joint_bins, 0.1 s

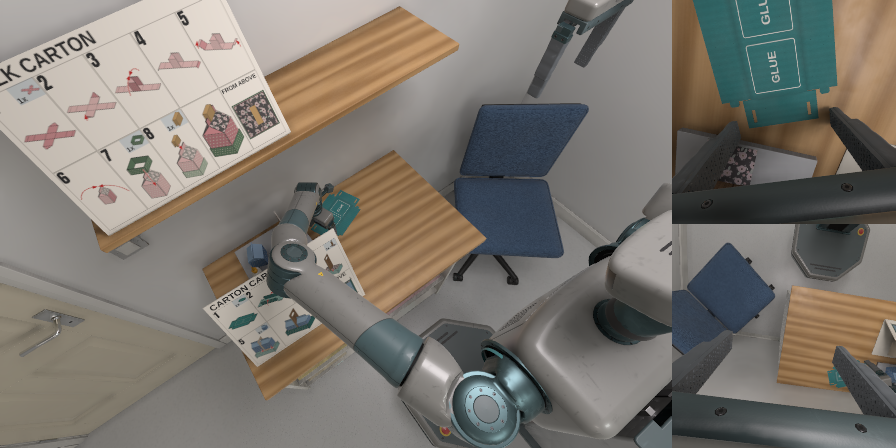R joints 160 43 -121 98 -41 106 -132, 434 -293 616, 0 0 -100, 0 100 0, 128. L joints 90 22 -122 65 -75 61 -29, 736 206 25, 0 0 -100, -93 -37 0, 114. Torso joints 779. Base. Camera 182 366 1100, 44 -18 -88, -56 -82 -11

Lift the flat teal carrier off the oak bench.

128 128 128 128 128 128 128 255 128 128 128 127 129 129 127 227 128 128 128 128
